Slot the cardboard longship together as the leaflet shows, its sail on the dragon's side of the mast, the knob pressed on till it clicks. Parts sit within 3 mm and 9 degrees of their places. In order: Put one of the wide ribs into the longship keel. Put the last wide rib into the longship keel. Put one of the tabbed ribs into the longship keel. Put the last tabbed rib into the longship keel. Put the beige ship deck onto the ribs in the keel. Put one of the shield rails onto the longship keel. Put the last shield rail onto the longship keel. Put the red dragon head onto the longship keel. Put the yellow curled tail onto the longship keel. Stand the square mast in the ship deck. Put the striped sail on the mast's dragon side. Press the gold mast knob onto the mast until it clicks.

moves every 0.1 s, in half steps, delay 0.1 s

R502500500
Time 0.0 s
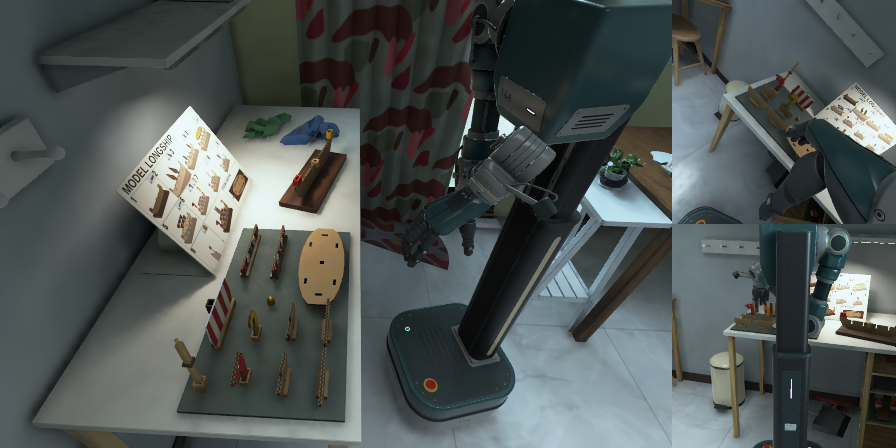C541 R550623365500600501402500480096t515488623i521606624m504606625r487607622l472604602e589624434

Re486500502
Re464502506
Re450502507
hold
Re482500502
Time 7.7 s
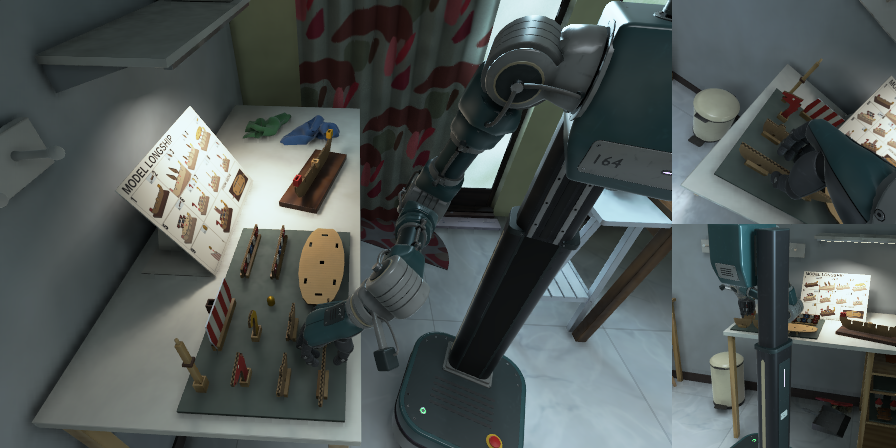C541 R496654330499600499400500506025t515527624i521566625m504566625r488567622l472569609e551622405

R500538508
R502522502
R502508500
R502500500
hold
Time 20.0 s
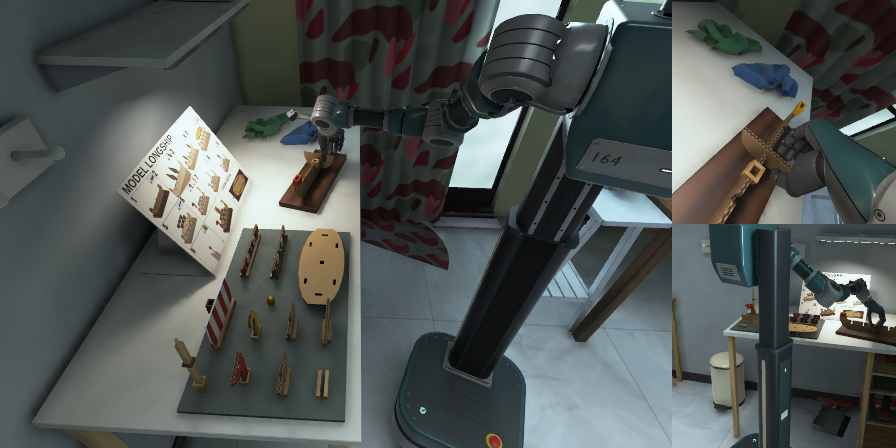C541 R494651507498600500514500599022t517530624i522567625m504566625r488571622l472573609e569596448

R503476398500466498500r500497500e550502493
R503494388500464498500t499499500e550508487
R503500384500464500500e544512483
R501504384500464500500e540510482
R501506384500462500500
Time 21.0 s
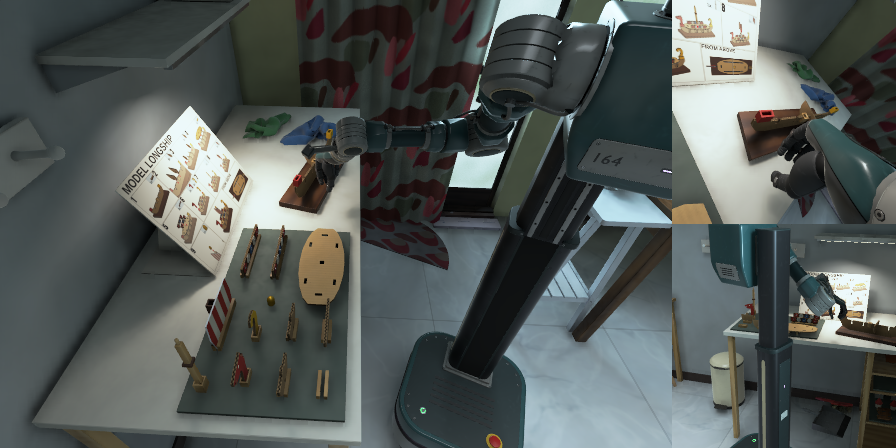C541 R495646453499600500455499589024t515528624i521566625m504566625r488567622l472569609e591599440

R501506386500464498500e502506494
R503504386500464498500e498508492
R503504386500462500500e494510492
R503504386498462500500e490512492
R503506386498464500500e482516490
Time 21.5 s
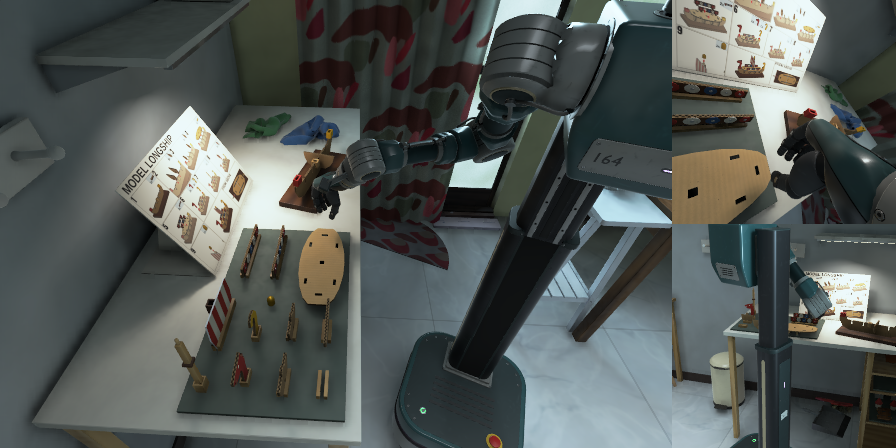C541 R495648425499600501429499570024t515528624i521566625m504566625r488567622l472569609e592601438

R501504386500464500500e472514494
R501504384500464500500e448500517
R501504384500464500500e418484539
R503506388500464498500e410488535
R503506388498462498500e422506505
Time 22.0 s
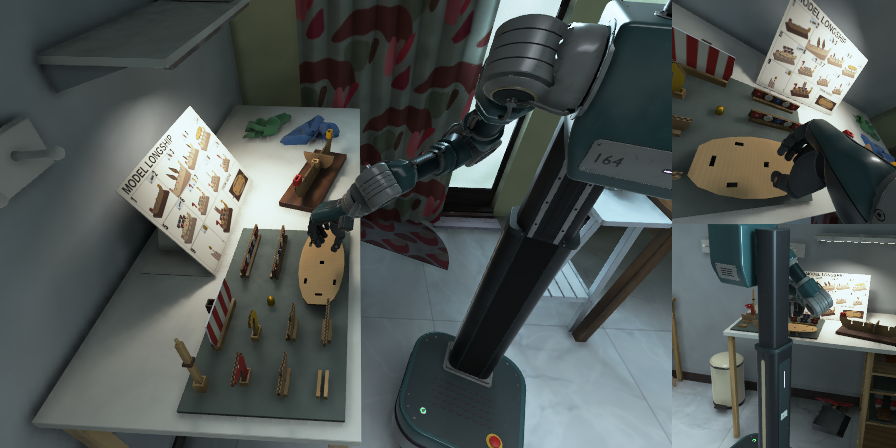C541 R496649395499600500410499544024t515528624i521566625m504566625r488567622l472569609e581602440

R505506386498464498500e436524481
R505510388500464500500e440530469
R503514396500466500500e444528465
R501520420500474500500e458522470
R501522444498484500500
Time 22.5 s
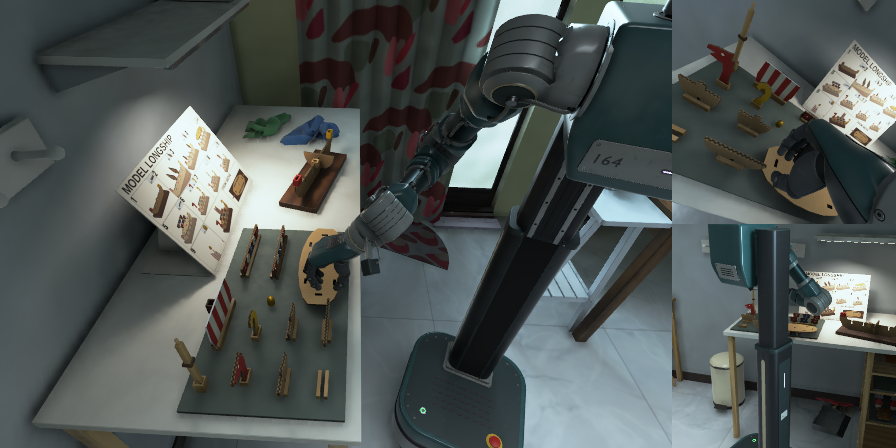C541 R497652368500600501401500513024t515528624i521566625m504566625r488567622l472569609e564607436

R502516472498492500500
R502504488
hold
R502498500500500500500
hold
R502500500
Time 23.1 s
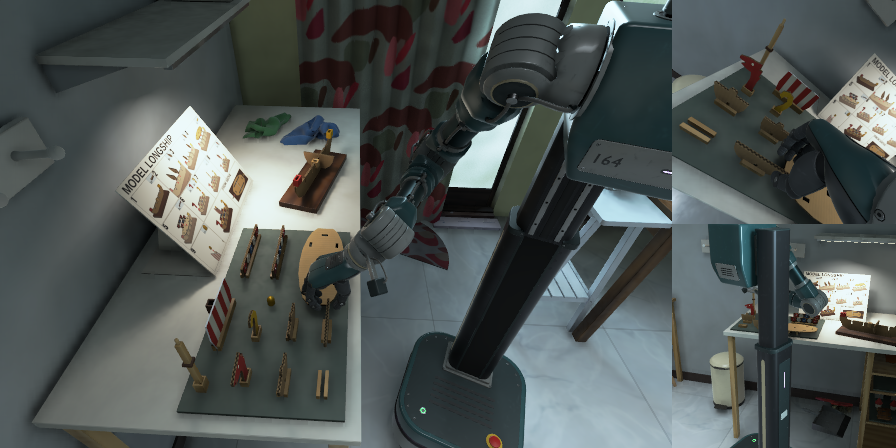C541 R497655360500600500400500505024t515528624i521566625m504566625r488567622l472569609e561610433

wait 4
R502502500
hold
hold
hold
R502514500
R504528500
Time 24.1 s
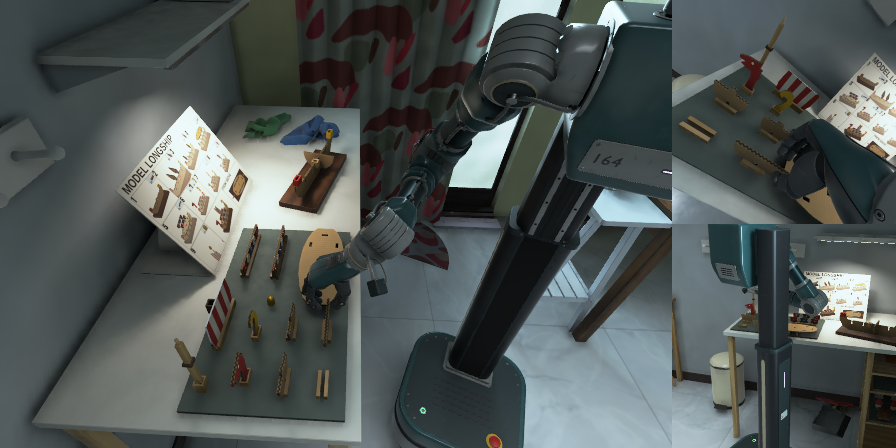C541 R497655360500600500400500505024t515528624i521566625m504566625r488567622l472569609e561610433

R504534498
R504528498
R502518498
hold
hold
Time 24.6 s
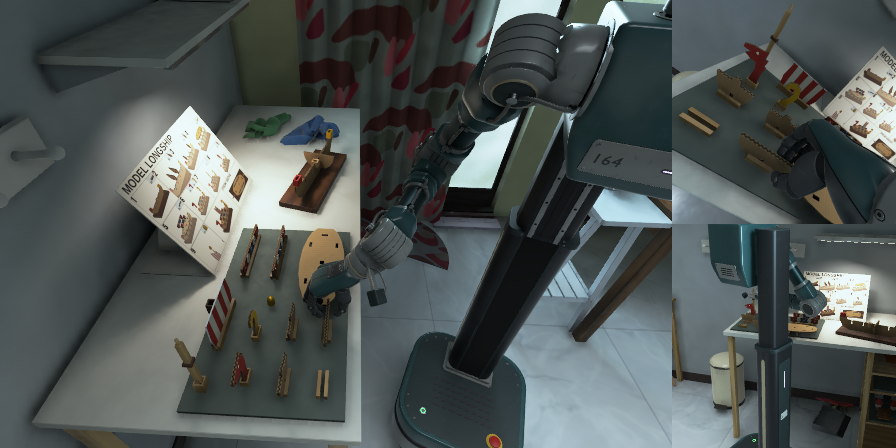C541 R497662360500600500400500505024t515528624i521566625m504566625r488567622l472569609e563610432

hold
Rt501510500i501495500m500494499
Rt502514498i501492498m500492497
Rt502515497i501492498m500492497
Rt502516495i500492497m500492496
